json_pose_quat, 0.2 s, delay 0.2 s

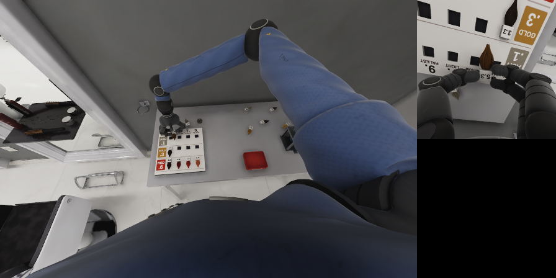R 661 137 892, 2 5 -100, -10 99 4, 20, tips 0 -24 158, 15 18 160, -15 18 160. Base. Head -9 59. Camera 126 -13 1658, 51 -8 -86, -15 -99 0
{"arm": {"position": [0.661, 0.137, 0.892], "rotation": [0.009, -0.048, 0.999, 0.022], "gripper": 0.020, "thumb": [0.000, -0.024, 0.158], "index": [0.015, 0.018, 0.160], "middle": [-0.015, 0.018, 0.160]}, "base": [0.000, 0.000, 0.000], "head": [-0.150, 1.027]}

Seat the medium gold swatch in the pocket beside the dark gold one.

{"arm": {"position": [0.577, 0.114, 0.873], "rotation": [0.004, 0.021, 0.999, 0.028], "gripper": 0.005, "thumb": [0.000, -0.021, 0.157], "index": [0.015, 0.016, 0.159], "middle": [-0.015, 0.016, 0.159]}, "base": [0.000, 0.000, -0.001], "head": [-0.148, 1.024]}
